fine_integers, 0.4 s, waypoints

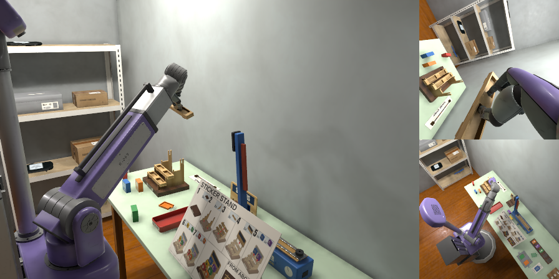R 578 304 500, 54 19 -82, -6 98 18, 8, tips 16 26 122, 16 65 123, 7 33 70, -8 28 64, -17 31 57. Base. Camera -101 -862 797, 56 77 -31, 81 -59 1
57828,30416,50049,-121,25594,2568,773,1570,2609,12202,1564,6491,12261,693,3273,6998,-769,2824,6443,-1669,3094,5665,0,0,0

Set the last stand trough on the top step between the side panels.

57838,30343,50070,-122,25591,2572,0,1883,5162,11212,1954,3986,11460,691,3268,6963,-789,2829,6272,-1612,3105,5757,-1995,11201,9
